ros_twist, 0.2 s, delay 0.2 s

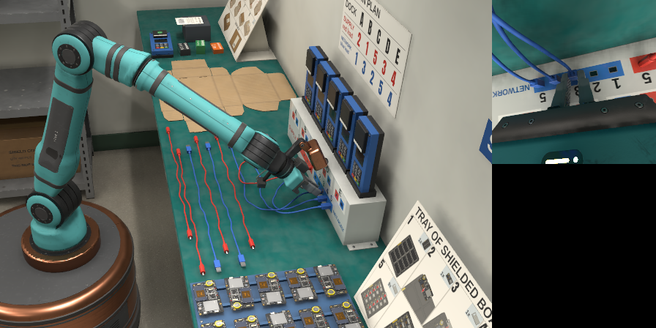R 819 -350 52, 74 0 -67, 0 100 0, 14. Base. Camera 306 -1656 1098, 19 80 -57, 98 -21 3

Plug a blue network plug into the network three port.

twist: {linear: {x: -0.012, y: 0.001, z: 0.001}, angular: {x: 0.00, y: 0.00, z: 0.00}}
gripper: {position: 0.000}
cmd_vel: {linear: {x: 0.000, y: 0.000}, angular: {z: 0.00}}
